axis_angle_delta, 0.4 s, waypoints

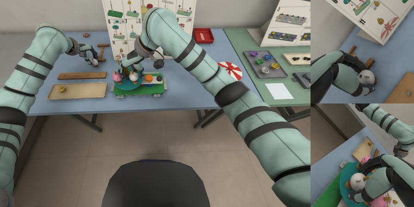R 512 95 103, 2 1 -100, -1 100 1, 46, tips 13 10 105, 20 68 105, 5 69 106. L 667 328 37, 0 0 -100, -99 13 0, 29, tips 13 -18 105, 20 -59 106, 6 -59 105. Base. Head 1 46. Camera 214 3 440, 47 1 -88, 2 -100 0

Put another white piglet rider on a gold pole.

right position: -0.1 0.0 1.6; gripper: 4.6; thumb: 0.0 0.0 0.0; index: 0.0 0.0 0.0; middle: 0.0 0.0 0.0
left position: -2.3 -4.2 5.9; rotation: -0.06 -0.01 1.00 1.4; gripper: 1.4; thumb: 0.0 -0.6 -0.1; index: -0.1 0.4 -0.1; middle: 0.0 0.2 -0.1
base: 0.0 0.0 0.0
